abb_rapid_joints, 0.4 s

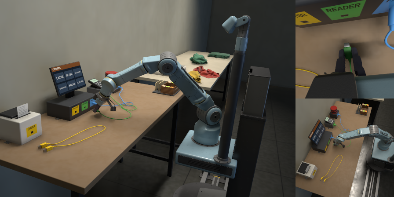R joints -43 40 -28 86 7 36 -1, 660 257 41, 47 4 -88, 9 -100 0, 16. Torso joints 343. Base. Camera -114 1459 583, 34 -89 -31, -93 -37 6
MoveAbsJ [-43.4,39.8,-28.2,86.1,6.6,36.3,-1.0], vmax, fine, tool0;
g_MoveTo 15.7;
Set_torso [343.5];
Set_base [0.0,0.0,0.0];

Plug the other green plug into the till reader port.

MoveAbsJ [-44.0,42.4,-30.7,83.5,6.8,37.3,3.1], vmax, fine, tool0;
g_MoveTo 8.9;
Set_base [0.0,0.1,0.0];
